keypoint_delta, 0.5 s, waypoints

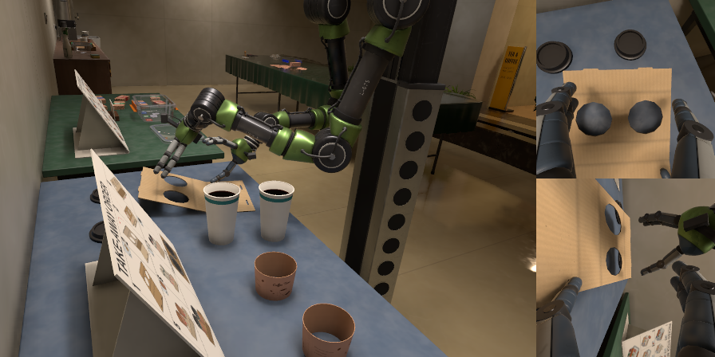R -157 437 1128, -79 16 -60, -13 -99 -10, 125, tips 0 -71 146, 12 71 147, -12 71 147. L -278 404 1017, -56 82 -9, -13 3 99, 126, tips 0 75 145, 12 -74 147, -12 -74 146. Base. Camera 520, 3 39 92, 100 -6 0

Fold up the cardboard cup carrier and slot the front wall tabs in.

R500505501502506502499498499t500484492i500500500m500500500 L387478482599538516581540514t500500500i500500500m500500500 B500500500
